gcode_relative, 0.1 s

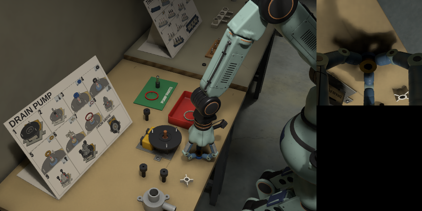R 276 307 10, 0 0 -100, -52 85 0, 25, tips 0 -22 132, 16 10 133, -18 10 132. Base. Camera -73 1094 976, 42 -63 -65, -83 -56 1

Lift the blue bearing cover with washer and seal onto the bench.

G91 G1 X0.0 Y0.0 Z0.0 A0.0 B0.0 C0.0 S10.1
M100 (thumb) 0.0 -2.5 1.9
M100 (index) 4.0 2.4 3.0
M100 (middle) -4.0 2.0 2.9
